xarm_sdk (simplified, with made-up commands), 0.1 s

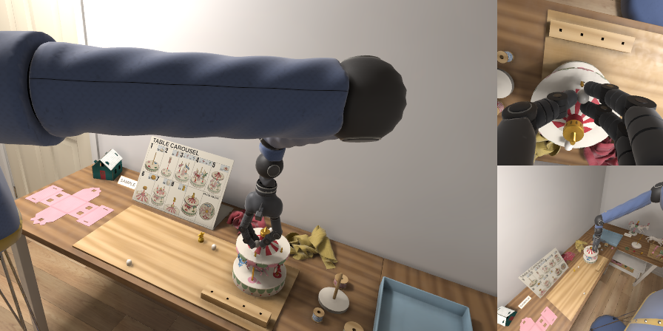R 715 -339 967, -1 -1 -100, -39 92 0, 5, tips 0 -15 176, 15 14 178, -15 11 178. Base. Camera 17 -803 1645, 71 54 -45, 65 -76 10
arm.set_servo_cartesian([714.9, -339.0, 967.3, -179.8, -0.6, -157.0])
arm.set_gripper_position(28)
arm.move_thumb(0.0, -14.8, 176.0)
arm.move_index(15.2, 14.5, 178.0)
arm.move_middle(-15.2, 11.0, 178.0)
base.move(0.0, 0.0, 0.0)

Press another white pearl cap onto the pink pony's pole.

arm.set_servo_cartesian([711.9, -340.7, 962.7, -179.8, -0.6, -157.0])
arm.set_gripper_position(0)
arm.move_thumb(0.0, -11.5, 174.7)
arm.move_index(15.2, 11.2, 176.7)
arm.move_middle(-15.2, 9.7, 177.6)
base.move(0.0, 0.1, 0.0)
